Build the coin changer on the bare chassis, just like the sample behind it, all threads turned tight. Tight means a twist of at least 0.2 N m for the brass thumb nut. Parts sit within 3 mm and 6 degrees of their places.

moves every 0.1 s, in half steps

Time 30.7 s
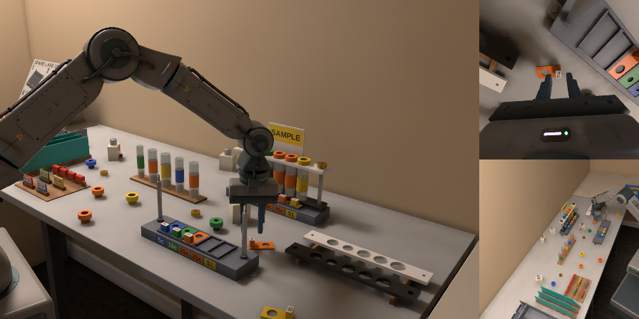C519 R509630503500600500400500494028e438526479

R502514501
R502528504
R502534504500498500500
R502530501
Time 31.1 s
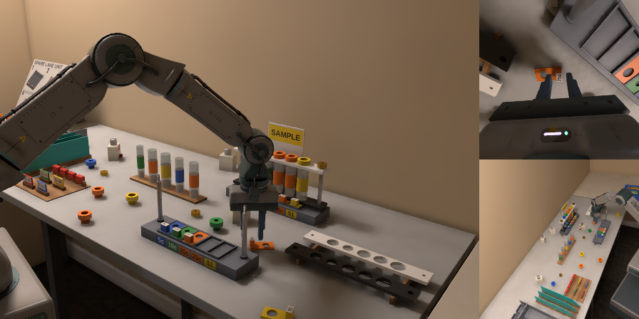C519 R509636504500600500400500493028e440528481

R500520500
R498514499
hold
hold
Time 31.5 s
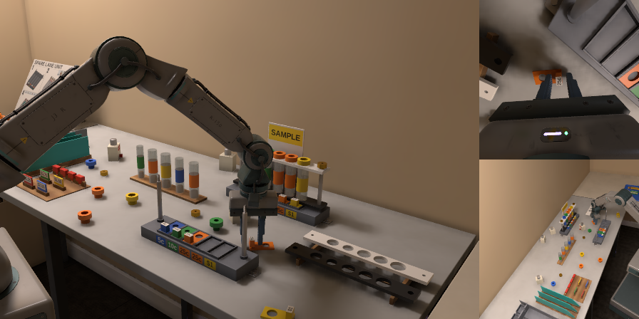C519 R509639504500600500400500493028e441530481

R500500500500500500478
hold
hold
hold
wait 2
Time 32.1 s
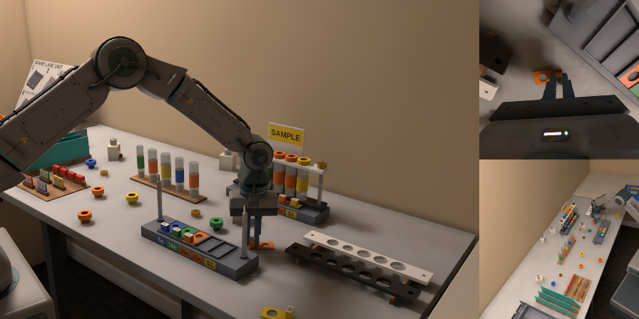C519 R509639504500600500400500493011e441530481

R500480500
R497456498500496500500
R486424492500488500500
R471406485500478500500
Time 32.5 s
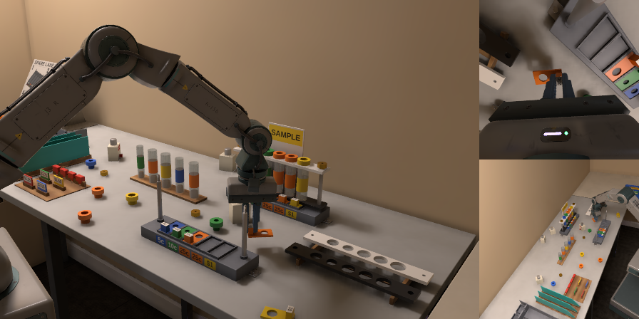C519 R507627503500600500401500487011e437525479

R447422470500458500500
R427452460500442500500
R418480456499434502500
R418498456499434502500
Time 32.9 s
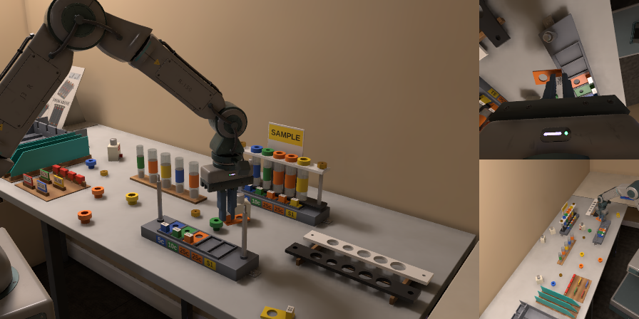C519 R491618494500600500415500447011e426510469

R424526458500438500500
R432546464500446500500
R457548477499466502500
R483536492499486502500
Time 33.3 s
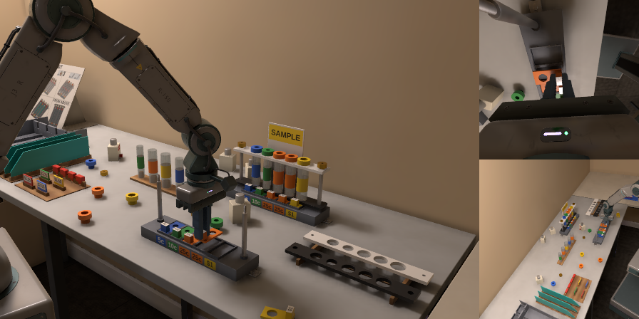C519 R480627487500600500437500422011e423505464

R497520498
hold
R500500500
hold
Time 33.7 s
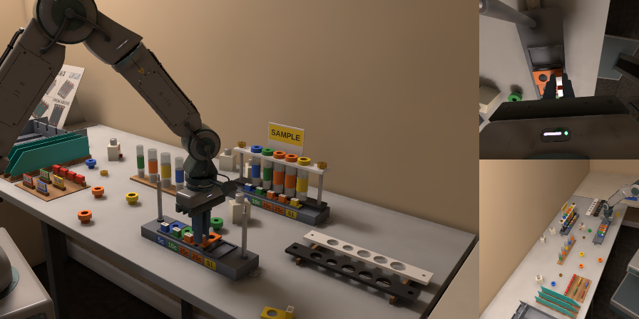C519 R480628487500600500437500422011e424506464

hold
hold
R500502500
R500506500
R501508498
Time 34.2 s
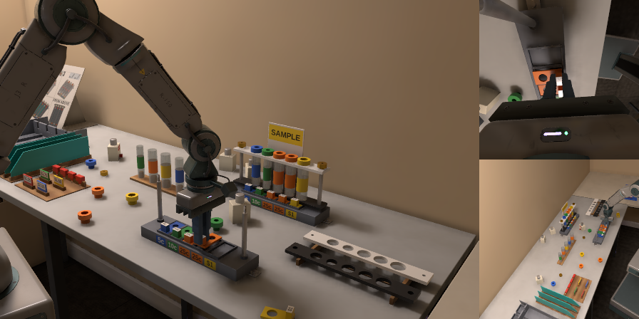C519 R480629488500600500437500422011e424507465

R501506498
R500506500
R499506502
R500506500
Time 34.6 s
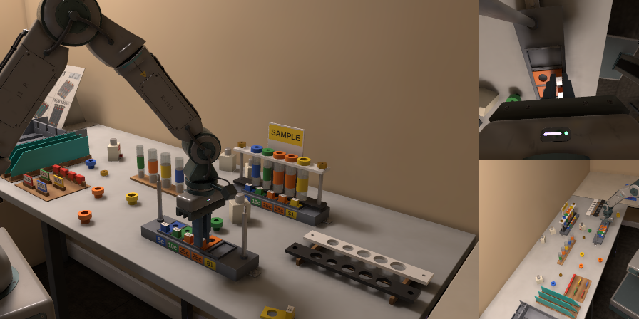C519 R480631487500600500437500422011e425507465

R500506500
R500506500
hold
hold
R500502500500500500511
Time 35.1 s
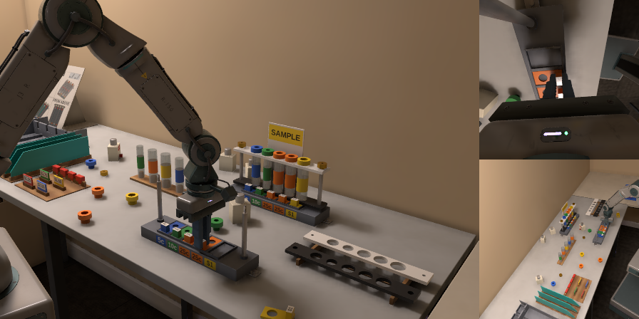C519 R480631487500600500437500422011e426508465

hold
hold
hold
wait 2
R502472497500496500500
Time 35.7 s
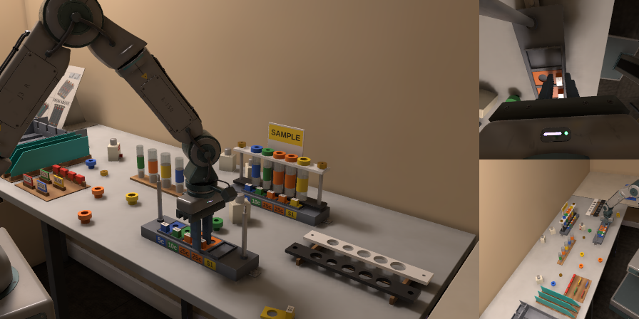C519 R480632487500600500437500422022e426508465

R509446492500490500503
R526436469501470498500
R544444448500448500504
R556456437500436500500
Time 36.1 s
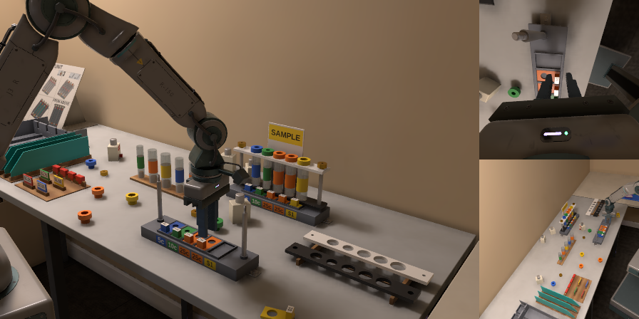C519 R485620481500600500456500410027e423504458

R556468437500434500500
R554478438500432500500
R556488437500432500500
R557494435500432500500
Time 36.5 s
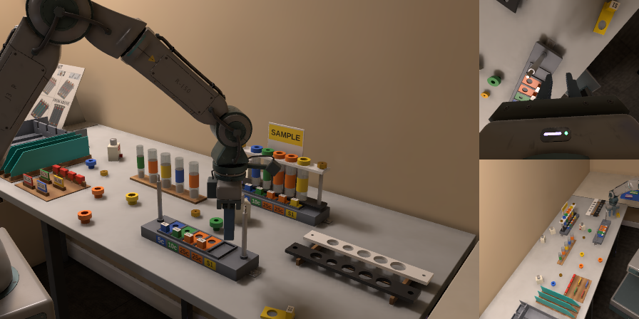C519 R497614468500600500505500400027e428505449

R554498435500432500500
R554504435501434498500
R556510437501434498500
R556518437500432500500
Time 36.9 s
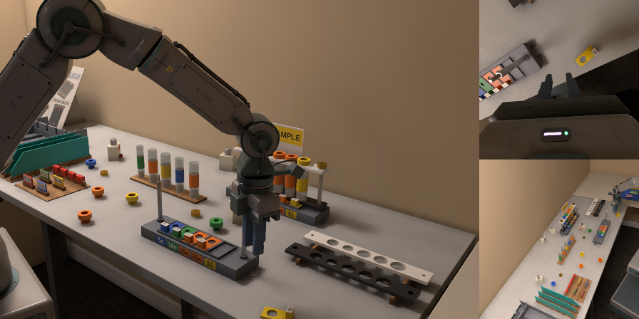C519 R509615454500600500552500415027e436509440

R556528437500432500500e547538448
R554544435501432498500
R553556437501436498500
R541556453498450499500
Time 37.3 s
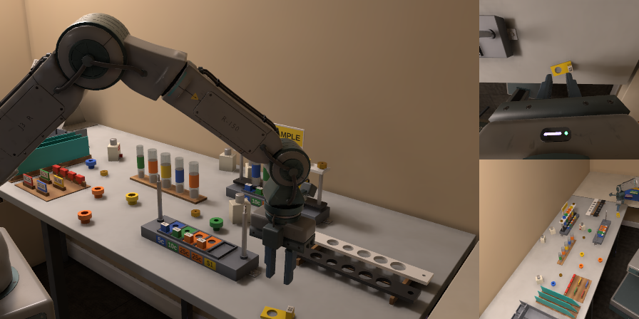C519 R521624440500600501587501450027e447519429

R526548472498468499500
R511528486501484498500
hold
hold
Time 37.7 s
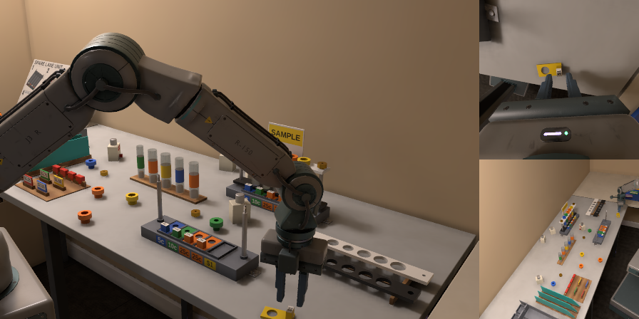C519 R525631435500600501593500464027e451524425

R500498503498500499500
hold
R500502500
R499514502
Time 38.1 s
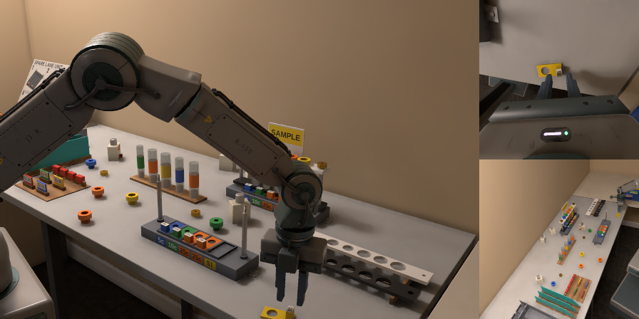C519 R525631436500600500593500464027e451524426

R502528504
R502534504
R502532501500498500500
R500522500
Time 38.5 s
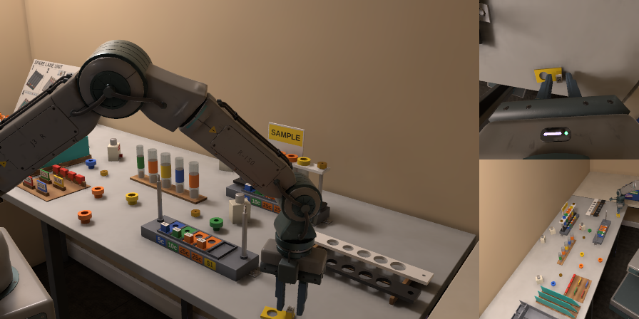C519 R525637436500600500594500465027e454528426

R500514500
hold
hold
R500498500500500500479
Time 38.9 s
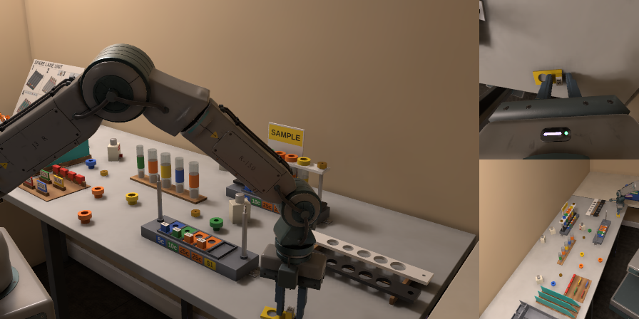C519 R525639436500600500594500465027e455528426

hold
R500500500
hold
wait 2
R496480505500506500500
